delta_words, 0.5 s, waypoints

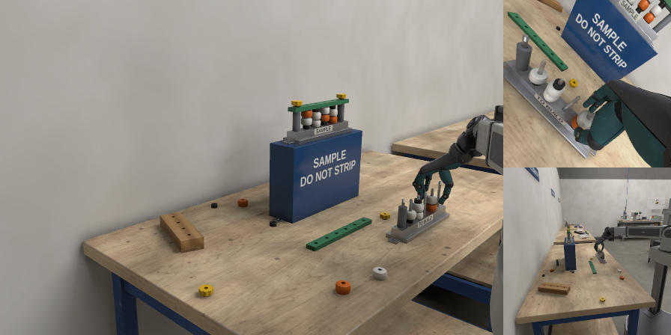R 506 455 1306, 0 100 0, -83 0 56, 42, tips 15 20 122, 21 77 124, 3 76 123, -12 73 120, -27 74 108. Base. Camera 526, 0 27 96, 100 0 0

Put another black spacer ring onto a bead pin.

R up 8 close 1t500500500i500498499m501499500r500502500l500504499 B500500500
